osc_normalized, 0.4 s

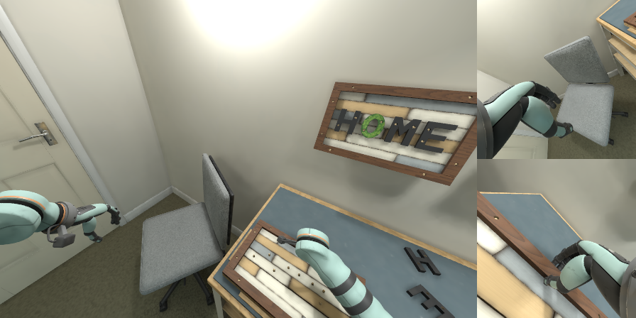R 456 -234 36, 5 0 -100, 81 -59 3, 19, tips 12 23 104, 17 55 105, 2 55 104. L 410 371 208, 0 0 -100, -98 18 0, 41, tips 13 -12 105, 18 -66 105, 3 -66 106. Base. Head 0 27. Camera 131 3 622, 84 0 -54, 0 -100 0

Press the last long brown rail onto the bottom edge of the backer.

[-0.004, 0.000, 0.017, -0.001, -0.005, 0.000, 0.89, 0.000, 0.000, 0.000, 0.000, 0.000, 0.000, 0.000, 0.000, 0.000, -0.004, 0.000, 0.002, 0.000, 0.000, 0.000, -0.04, 0.000, 0.000, 0.000, 0.000, 0.000, 0.000, 0.000, 0.000, 0.000, 0.000, 0.000, 0.000, 0.000, 0.000]
